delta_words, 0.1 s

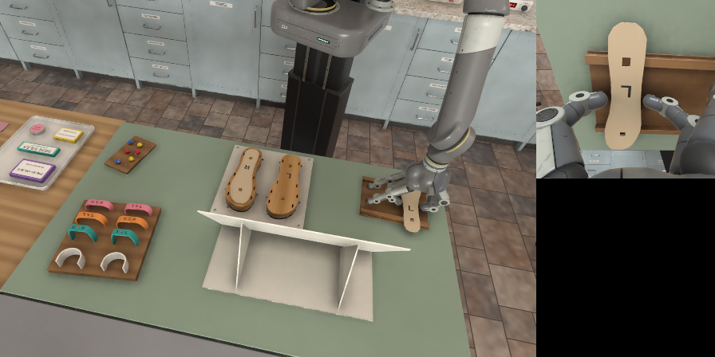R 475 828 651, 0 100 0, -97 0 24, 53, tips 0 -39 162, 30 124 157, 0 37 164, -30 125 157. Base. Camera 847, 4 75 66, 100 -6 0

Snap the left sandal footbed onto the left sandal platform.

R right 0 tipaway 0 close 1t500502498i500500500m500498498r500500500 B500500500
